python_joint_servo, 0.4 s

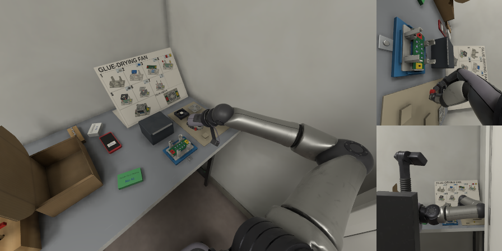R joints 132 83 48 119 -105 -44 -13, 504 -272 66, 36 -29 -89, 70 72 5, 1, tips 12 28 105, 14 48 106, 6 36 57, -8 35 51. Torso joints 637. Base. Head -27 44. Camera 123 -40 513, 64 -33 -70, -46 -89 0
arm.servo_j([2.309, 1.454, 0.841, 2.072, -1.830, -0.769, -0.219])
arm.gripper.move(0.001)
arm.move_thumb(0.012, 0.028, 0.105)
arm.move_index(0.014, 0.048, 0.106)
arm.move_middle(0.006, 0.036, 0.057)
arm.move_ring(-0.008, 0.035, 0.051)
torso.move(0.637)
base.move(0.000, 0.000, 0.000)
head.move(-0.477, 0.770)

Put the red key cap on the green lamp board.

arm.servo_j([2.303, 1.406, 0.882, 2.057, -1.215, -0.751, -1.006])
arm.gripper.move(0.000)
arm.move_thumb(0.013, 0.037, 0.103)
arm.move_index(0.015, 0.041, 0.104)
arm.move_middle(0.005, 0.036, 0.057)
arm.move_ring(-0.008, 0.035, 0.050)
base.move(0.000, 0.000, 0.001)
